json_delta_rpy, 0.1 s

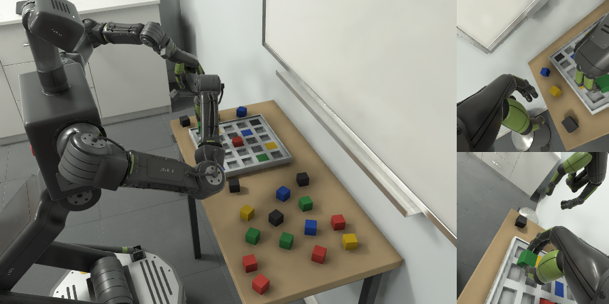R 434 109 838, 0 -1 -100, 21 98 -1, 25, tips 15 28 124, 24 67 125, 7 68 125, -10 43 56, -22 42 51. L 448 261 909, 0 0 -100, -100 9 0, 38, tips 16 -20 124, 24 -73 126, 6 -73 125, -10 -40 66, -22 -39 59. Base. Camera 45 -1077 1669, 30 74 -61, 92 -40 -3

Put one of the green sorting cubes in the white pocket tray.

{"right": {"position": {"x": -0.1, "y": 8.6, "z": -3.9}, "rotation": {"roll": 0.0, "pitch": 0.2, "yaw": 1.8}, "grip": 0.10}, "left": {"position": {"x": -0.9, "y": 3.1, "z": 1.0}}}
